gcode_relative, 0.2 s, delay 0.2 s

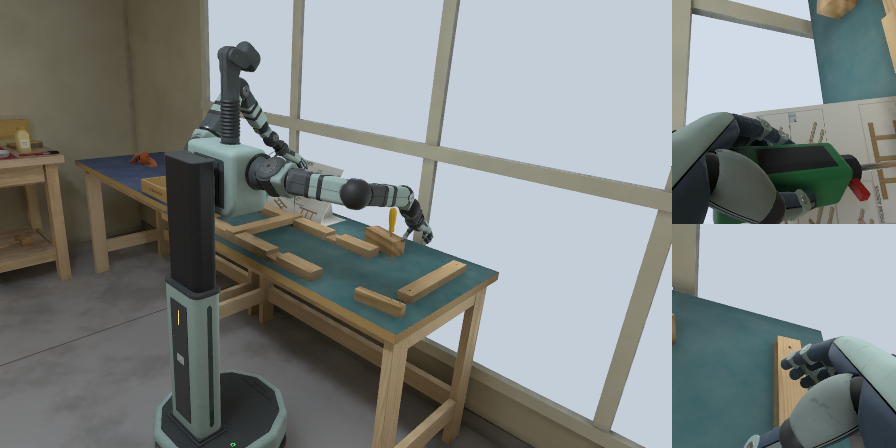R 514 -477 170, 19 42 -89, 91 -41 0, 77, tips 13 -5 105, 18 84 105, 3 85 106, -11 85 102. L 583 242 263, 38 29 -88, -68 73 -5, 36, tips 12 -21 105, 21 -69 106, 4 -69 107, -12 -93 101. Base. Camera -881 -1317 766, 71 62 -33, 67 -73 7

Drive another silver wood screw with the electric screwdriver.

T1 G91 G1 X0.0 Y0.0 Z0.0 A0.0 B0.0 C0.0 S77.2
T2 G91 G1 X-0.6 Y-0.4 Z-4.3 A0.3 B-0.3 C0.0 S20.9
